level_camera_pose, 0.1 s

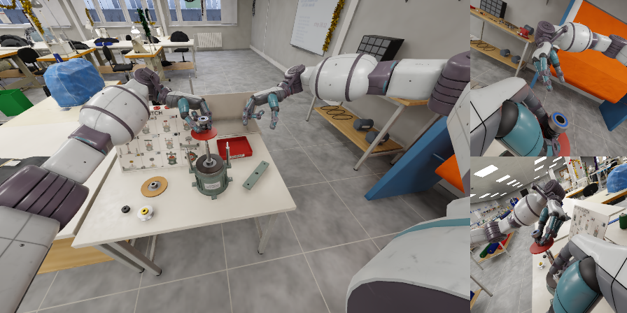R 88 319 534, -21 56 -80, -97 0 25, 57, tips 21 3 153, 21 106 155, 8 54 93. L -117 315 497, 44 56 -70, -83 -6 -56, 10, tips 23 -36 153, 24 -78 155, 9 -56 78. Camera 632, 0 68 73, 100 0 0
R522580383479556420403500525057t500500500i500500500m500500500 L471579374544556430417494444010t500500500i500500500m500500500

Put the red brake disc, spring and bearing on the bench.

R509582386478556420403499526043t500511500i500492500 L466574370544556430417495444000t504477493i504524492m500500501
